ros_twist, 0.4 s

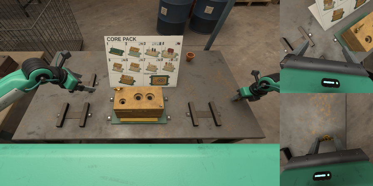R 502 -576 22, 18 1 -98, 5 -100 0, 45. L 506 263 174, 41 -40 -82, -70 -72 0, 110. Base. Head 0 57. Camera 124 -1 670, 54 0 -84, 0 -100 0

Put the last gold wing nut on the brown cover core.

right_twist: {linear: {x: -0.004, y: 0.015, z: 0.040}, angular: {x: 0.00, y: 0.00, z: 0.00}}
right_gripper: {position: 0.035}
left_twist: {linear: {x: 0.000, y: 0.000, z: 0.000}, angular: {x: 0.00, y: 0.00, z: 0.00}}
left_gripper: {position: 0.110}
cmd_vel: {linear: {x: 0.000, y: 0.000}, angular: {z: 0.000}}
head: {pan: 0.00, tilt: 0.00}
